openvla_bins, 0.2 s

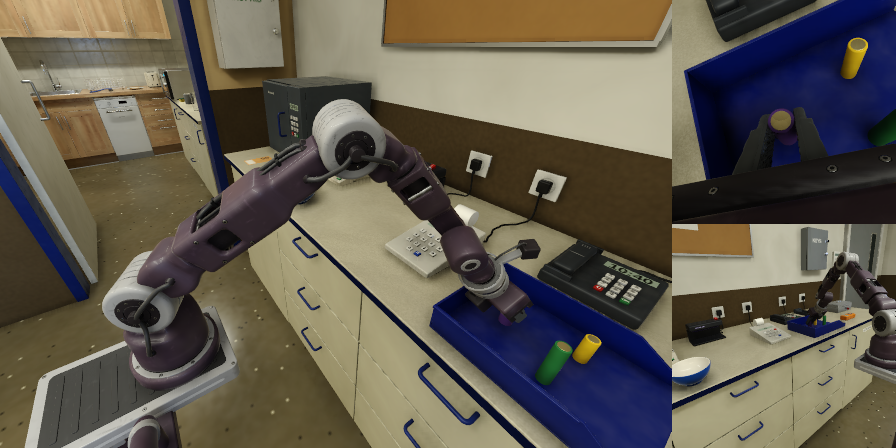R 353 171 579, 63 51 59, 34 49 -80, 25. Camera 509, 0 -85 -53

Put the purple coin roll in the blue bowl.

119 99 113 128 127 128 0
